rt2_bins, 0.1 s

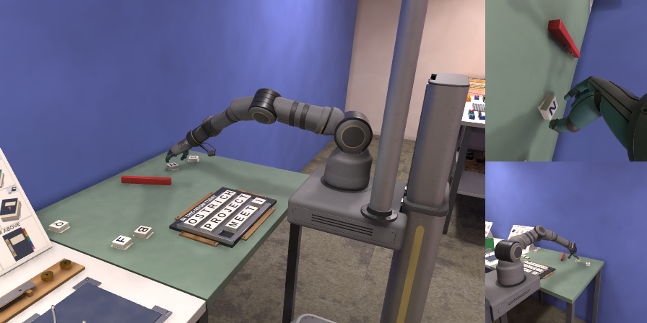R 727 -56 43, 54 -38 -75, 56 83 -1, 30, tips 13 10 104, 12 69 105, 6 36 62. Base. Camera -138 1114 587, 41 -84 -35, -89 -45 3

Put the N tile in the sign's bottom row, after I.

0 129 128 127 128 127 129 159 128 128 128 128 128 128 128 128 128 128 128 128
